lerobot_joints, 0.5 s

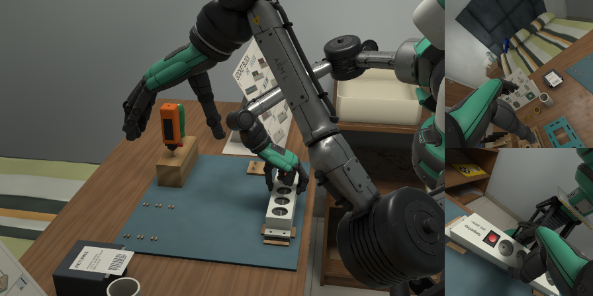R joints 85 44 -101 87 110 -101 -136, 389 -220 63, -3 -2 -100, -100 -1 3, 54, tips 16 12 124, 24 81 125, 6 81 125, -10 43 56, -22 42 51. L joints 94 56 -43 98 72 -106 31, 496 299 462, 1 -1 -100, -100 0 -1, 96, tips 15 12 123, 21 -106 124, 4 -106 125, -13 -107 122, -28 -104 102. Torso joints 298. Base. Camera 287 948 775, 20 -87 -45, -98 -20 -3
{"right_j1.pos": 84.9, "right_j2.pos": 43.6, "right_j3.pos": -101.0, "right_j4.pos": 87.1, "right_j5.pos": 110.1, "right_j6.pos": -101.5, "right_j7.pos": -136.3, "right_grip.pos": 56, "right_thumb_x.pos": 16.0, "right_thumb_y.pos": 12.5, "right_thumb_z.pos": 124.5, "right_index_x.pos": 24.1, "right_index_y.pos": 81.1, "right_index_z.pos": 125.4, "right_middle_x.pos": 6.2, "right_middle_y.pos": 81.1, "right_middle_z.pos": 125.2, "right_ring_x.pos": -10.3, "right_ring_y.pos": 43.2, "right_ring_z.pos": 55.8, "right_little_x.pos": -22.0, "right_little_y.pos": 41.7, "right_little_z.pos": 50.8, "left_j1.pos": 93.7, "left_j2.pos": 56.4, "left_j3.pos": -43.3, "left_j4.pos": 97.9, "left_j5.pos": 71.7, "left_j6.pos": -105.5, "left_j7.pos": 30.9, "left_grip.pos": 100, "left_thumb_x.pos": 15.1, "left_thumb_y.pos": 12.0, "left_thumb_z.pos": 123.1, "left_index_x.pos": 21.1, "left_index_y.pos": -105.7, "left_index_z.pos": 124.2, "left_middle_x.pos": 4.0, "left_middle_y.pos": -106.2, "left_middle_z.pos": 125.3, "left_ring_x.pos": -12.5, "left_ring_y.pos": -106.9, "left_ring_z.pos": 121.6, "left_little_x.pos": -28.1, "left_little_y.pos": -104.4, "left_little_z.pos": 102.2, "t1.pos": 297.6, "forward.pos": 0.0, "left.pos": 0.0, "turn_left.pos": 0.0}

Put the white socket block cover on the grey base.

{"right_j1.pos": 85.0, "right_j2.pos": 43.0, "right_j3.pos": -102.3, "right_j4.pos": 86.5, "right_j5.pos": 110.2, "right_j6.pos": -100.3, "right_j7.pos": -137.0, "right_grip.pos": 41, "right_thumb_x.pos": 16.0, "right_thumb_y.pos": 31.5, "right_thumb_z.pos": 121.4, "right_index_x.pos": 23.2, "right_index_y.pos": 72.1, "right_index_z.pos": 124.4, "right_middle_x.pos": 5.2, "right_middle_y.pos": 72.1, "right_middle_z.pos": 123.2, "right_ring_x.pos": -10.6, "right_ring_y.pos": 42.7, "right_ring_z.pos": 55.5, "right_little_x.pos": -21.5, "right_little_y.pos": 41.7, "right_little_z.pos": 50.7, "left_j1.pos": 93.4, "left_j2.pos": 56.5, "left_j3.pos": -43.4, "left_j4.pos": 98.1, "left_j5.pos": 71.7, "left_j6.pos": -105.3, "left_j7.pos": 31.0, "left_grip.pos": 100, "left_thumb_x.pos": 15.1, "left_thumb_y.pos": 12.0, "left_thumb_z.pos": 123.1, "left_index_x.pos": 21.1, "left_index_y.pos": -105.7, "left_index_z.pos": 124.2, "left_middle_x.pos": 4.0, "left_middle_y.pos": -106.2, "left_middle_z.pos": 125.3, "left_ring_x.pos": -12.5, "left_ring_y.pos": -106.9, "left_ring_z.pos": 121.6, "left_little_x.pos": -28.1, "left_little_y.pos": -104.4, "left_little_z.pos": 102.2, "t1.pos": 299.1, "forward.pos": 0.0, "left.pos": 0.1, "turn_left.pos": 0.0}
